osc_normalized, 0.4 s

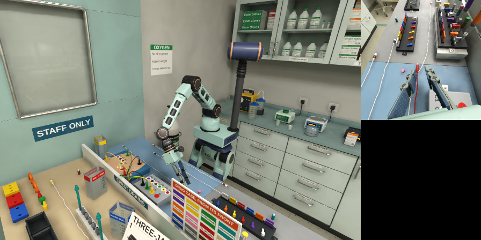R 553 231 951, -4 62 -78, 95 26 15, 28. Base. Camera 1200 776 1621, -68 -64 -36, -69 72 3

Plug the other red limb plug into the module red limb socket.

[-0.056, 0.187, -0.135, 0.162, 0.209, -0.219, 0.60, 0.000, 0.000, 0.000]
